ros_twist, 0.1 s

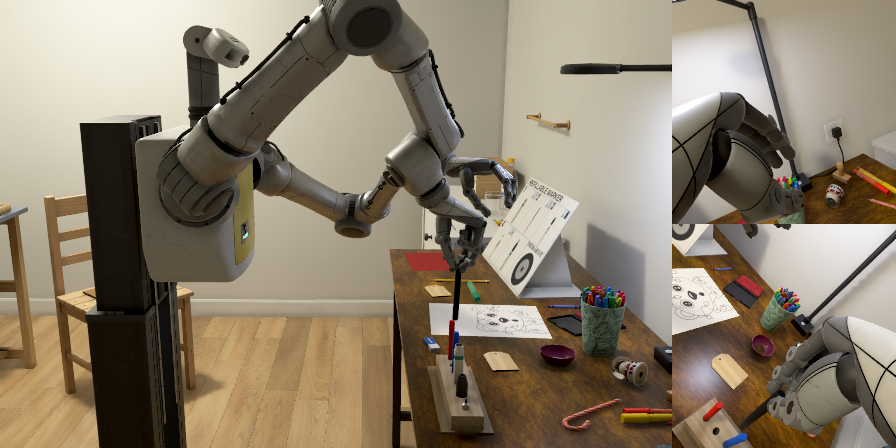R 548 -72 249, 0 0 -100, 94 35 0, 0, tips 17 42 134, 26 59 136, 7 56 134, -11 46 61. L 652 109 326, 35 -48 -80, -88 10 -45, 32, tips 15 -27 134, 25 -74 136, 6 -74 135, -11 -75 131. Base. Camera 368 -1306 622, -4 97 -23, 100 4 -1

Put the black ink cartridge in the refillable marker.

right_twist: {linear: {x: 0.001, y: -0.141, z: -0.015}, angular: {x: 0.00, y: 0.00, z: 0.00}}
right_gripper: {position: 0.000}
right_thumb: {thumb_x: 0.000, thumb_y: 0.000, thumb_z: 0.000}
right_index: {index_x: 0.000, index_y: 0.000, index_z: 0.000}
right_middle: {middle_x: 0.000, middle_y: 0.000, middle_z: 0.000}
right_ring: {ring_x: 0.000, ring_y: 0.000, ring_z: 0.000}
left_twist: {linear: {x: -0.024, y: -0.103, z: -0.084}, angular: {x: 0.88, y: -0.49, z: -0.14}}
left_gripper: {position: 0.032}
left_thumb: {thumb_x: 0.000, thumb_y: 0.000, thumb_z: 0.000}
left_index: {index_x: 0.000, index_y: 0.000, index_z: 0.000}
left_middle: {middle_x: 0.000, middle_y: 0.000, middle_z: 0.000}
left_ring: {ring_x: 0.000, ring_y: 0.000, ring_z: 0.000}
cmd_vel: {linear: {x: 0.000, y: 0.000}, angular: {z: 0.00}}
